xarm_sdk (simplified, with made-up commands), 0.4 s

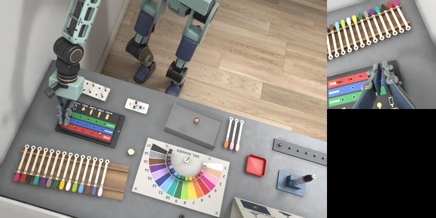R 748 -35 91, 48 13 -87, 29 -96 1, 5. Base. Camera 942 356 1161, -37 -10 -92, -53 84 11
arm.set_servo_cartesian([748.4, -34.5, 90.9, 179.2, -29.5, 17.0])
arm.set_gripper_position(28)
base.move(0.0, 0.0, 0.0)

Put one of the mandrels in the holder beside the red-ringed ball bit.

arm.set_servo_cartesian([747.9, -34.0, 83.4, 179.2, -29.6, 17.1])
arm.set_gripper_position(0)
base.move(-0.1, 0.0, 0.0)
